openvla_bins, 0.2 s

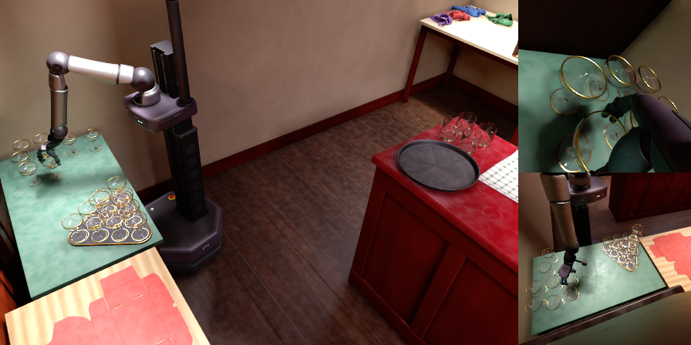R -1077 -56 2144, 0 75 66, -97 -17 19, 81, tips 16 -1 125, 24 95 126, 6 96 125, -10 40 59, -21 39 54. Base. Camera 1483, 0 -75 -66

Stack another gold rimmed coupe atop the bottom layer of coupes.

138 117 109 128 127 126 177 128 128 128 128 128 128 128 128 128 128 128 128 128 128 128 128 128 128
